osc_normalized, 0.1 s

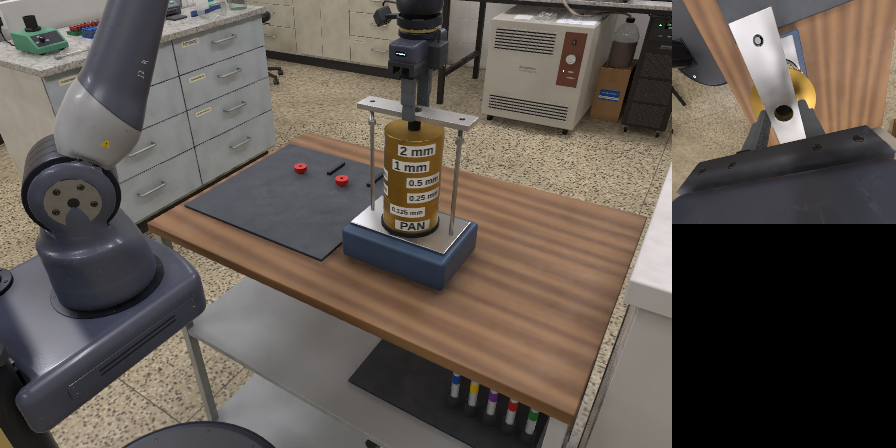R 532 -265 307, 2 1 -100, 100 1 2, 41. Base. Camera -217 -654 628, 66 51 -55, 58 -81 -4

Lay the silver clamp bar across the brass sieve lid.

[-0.001, -0.001, -0.014, 0.000, 0.000, 0.000, 0.42, 0.000, 0.000, 0.000]
